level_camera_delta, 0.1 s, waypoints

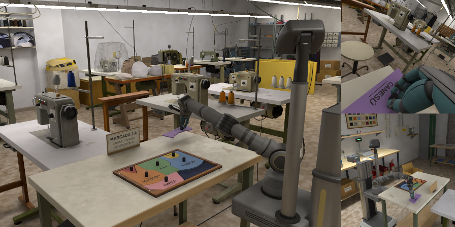R 58 523 1719, -28 95 15, 46 0 89, 8, tips 11 28 105, 18 49 104, 3 48 102. Base. Camera 1428, 0 25 97, 100 1 0

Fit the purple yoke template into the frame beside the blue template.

R502497470499478500492t500510497i499495498m500495498 B500500500
